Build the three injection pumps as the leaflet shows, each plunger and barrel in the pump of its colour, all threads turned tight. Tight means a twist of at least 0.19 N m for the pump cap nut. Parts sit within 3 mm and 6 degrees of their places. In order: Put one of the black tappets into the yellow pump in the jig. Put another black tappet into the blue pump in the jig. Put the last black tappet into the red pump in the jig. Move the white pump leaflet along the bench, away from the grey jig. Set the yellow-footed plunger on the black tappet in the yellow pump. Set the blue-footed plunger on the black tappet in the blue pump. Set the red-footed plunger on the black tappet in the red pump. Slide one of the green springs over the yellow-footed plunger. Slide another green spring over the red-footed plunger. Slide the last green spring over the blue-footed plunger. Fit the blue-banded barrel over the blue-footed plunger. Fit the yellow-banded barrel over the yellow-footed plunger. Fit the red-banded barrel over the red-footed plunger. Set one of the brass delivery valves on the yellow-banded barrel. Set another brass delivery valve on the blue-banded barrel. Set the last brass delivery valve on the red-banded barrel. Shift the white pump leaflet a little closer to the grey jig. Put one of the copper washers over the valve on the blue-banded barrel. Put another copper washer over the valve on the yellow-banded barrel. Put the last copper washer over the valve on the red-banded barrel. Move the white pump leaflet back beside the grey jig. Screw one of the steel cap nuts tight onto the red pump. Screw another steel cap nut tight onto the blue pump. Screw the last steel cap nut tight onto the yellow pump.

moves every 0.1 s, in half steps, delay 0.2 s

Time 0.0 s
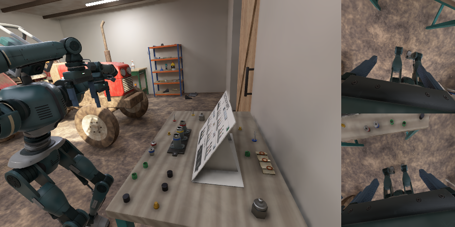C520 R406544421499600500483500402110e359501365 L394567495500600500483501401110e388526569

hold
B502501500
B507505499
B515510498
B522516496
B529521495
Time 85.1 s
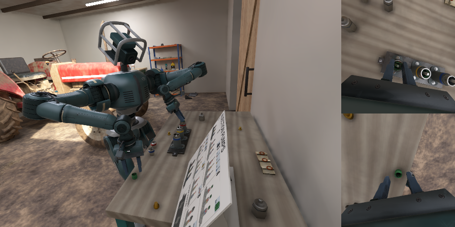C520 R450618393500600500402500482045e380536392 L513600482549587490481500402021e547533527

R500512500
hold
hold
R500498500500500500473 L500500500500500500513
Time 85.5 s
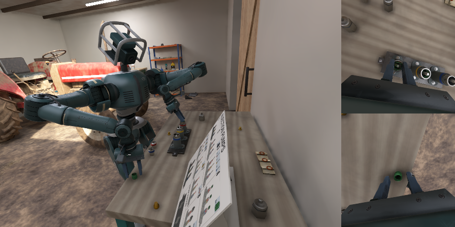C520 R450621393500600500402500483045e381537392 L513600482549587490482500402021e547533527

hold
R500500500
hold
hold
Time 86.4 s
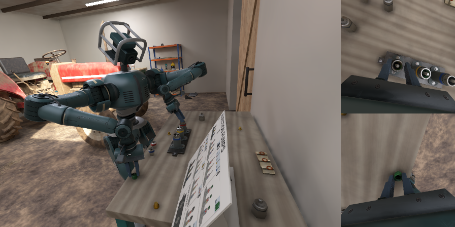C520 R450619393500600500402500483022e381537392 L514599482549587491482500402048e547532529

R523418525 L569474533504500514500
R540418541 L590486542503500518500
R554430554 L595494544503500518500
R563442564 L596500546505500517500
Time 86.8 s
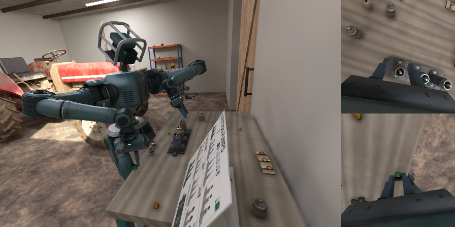C520 R455604398500600500402500483022e382531392 L526593488540591492482500402052e550533552

R566452567e575460508 L595502544505500517500
R571462570e580464511 L595506544503500518500
R574470573e585470516 L596510546503500518500
R575478575e589478521 L596514546505502517500
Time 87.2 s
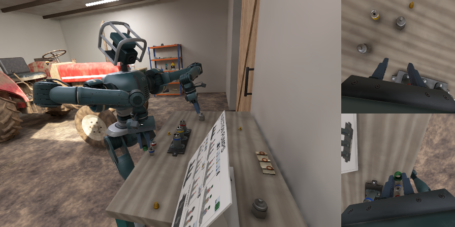C520 R467594410499600500402499482022e398523394 L544593497528596495482500402052e546539576

R574482573e588482526 L595516544505502517500
R576488574e590486531 L595520544505500517500
R576494574e589492536 L593526543505500517500
R572506572e585500539 L586536543504500515500
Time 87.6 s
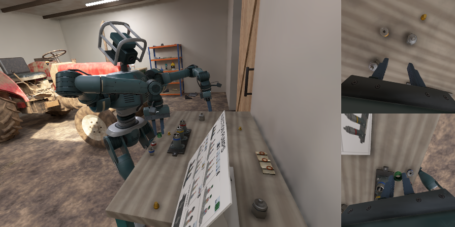C520 R483589426499600500402499483022e418519400 L565596507514599497481500402052e543543584

R566516567e579506538 L577544537504500515500
R543528544e552512525 L548548524503500512500
R519534518 L520544511
R505524503 L502524501
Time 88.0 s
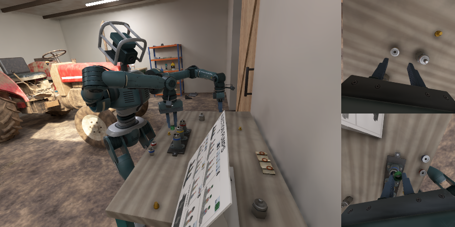C520 R497591441499600500402499482022e434520408 L582604516501600500482500402052e544544581

R500508500 L500506500500500500500
hold
hold
L499500498
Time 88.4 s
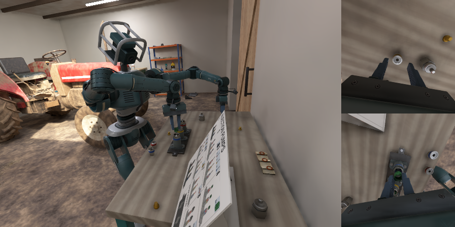C520 R499595442500600500402500483022e435521408 L583609517500600500481500402052e544545581

hold
L499500498
R498500499
hold
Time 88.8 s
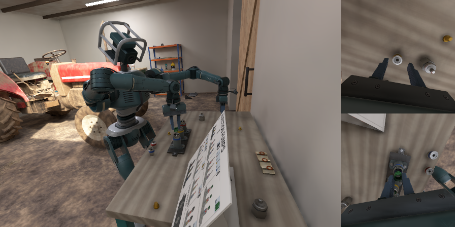C520 R499595442500600500402500483022e435521408 L583609516500600500482500402052e544545581

R500500500
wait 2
R500502500
R500508500
R500512500
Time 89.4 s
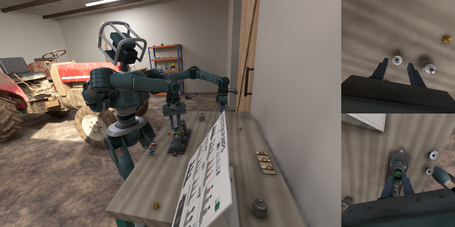C520 R498595441500600500402500483022e435522408 L583609516500600500482500402052e544545581

R500512500
R500510500
R500510500
R500512500
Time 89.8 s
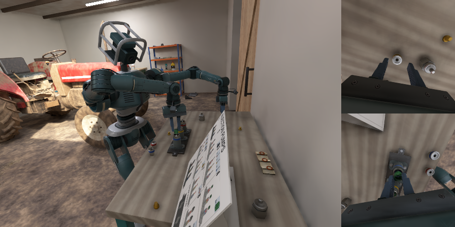C520 R499598441500600500402500483022e435523408 L583609516500600500482500402052e544545581

R500512500
R500512500
R500512500
R500512500
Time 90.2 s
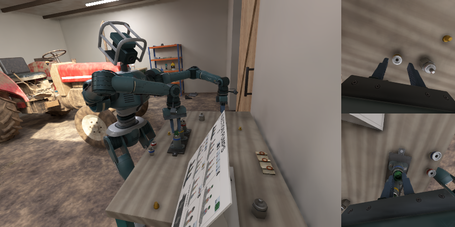C520 R499600441500600500402500482022e436524407 L583609516500600500482500402052e544545581

R500512500
R500508500
hold
hold
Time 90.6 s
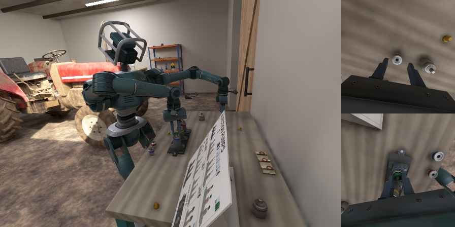C520 R498602442500600500402500483022e436525407 L583609516500600500482500402052e544545581

R500500500500500500513
hold
hold
hold
R500498500500500500518
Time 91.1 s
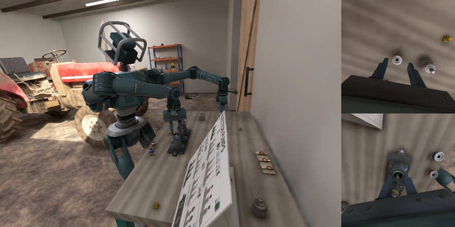C520 R498602442500600500402500483035e436525407 L583609516500600500482500402052e544545581

R500484500
R495470497
R469464492
R439468483
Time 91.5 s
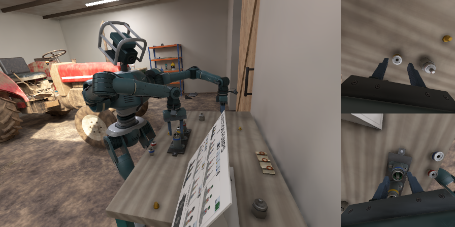C520 R498600441500600500402500482053e435524407 L583609516500600500482500402052e544545581

R419482479e425478469
R411502477e421486468
R408518475e419498468
R415530476
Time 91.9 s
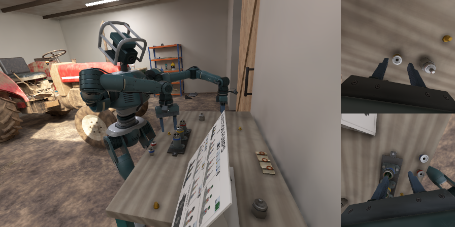C520 R485595438500600500402500482053e421520401 L583609516500600500482500402052e544545581

R426546481
R444558486
R469554492
R489540497
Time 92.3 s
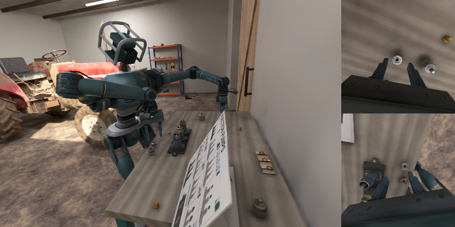C520 R468603433500600500402500482053e408524395 L583609516500600500482500402052e544545581

R498522499
hold
hold
hold
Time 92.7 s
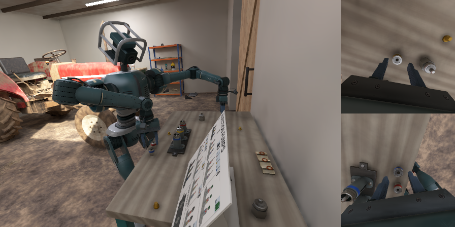C520 R465610433500600500402500482053e408527394 L583609516500600500482500402052e544545581

R500512500
R499526498
R499532498
R499530498
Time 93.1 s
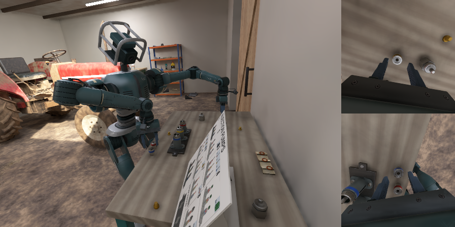C520 R465613432500600500402500482053e408528394 L583609516500600500482500402052e544545581

R500524500e508506500
R500520500
hold
hold
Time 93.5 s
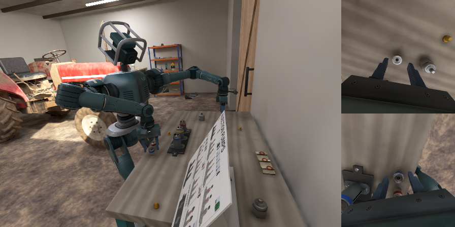C520 R465618432500600500402500483053e410530394 L583609516500600500482500402052e544545581

R500500500
R500500500500500500472
hold
hold
hold
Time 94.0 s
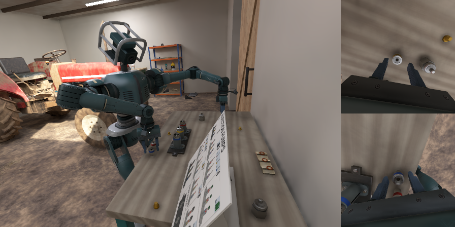C520 R465618432500600500402500483040e410530394 L583609516500600500482500402052e544545581

hold
hold
R500492500
R500476500
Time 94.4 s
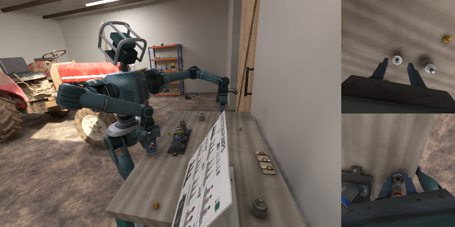C520 R465618432500600500402500483030e410530394 L583609516500600500482500402052e544545581

R505452503
R509428504
R521414507
R536414511e513456517
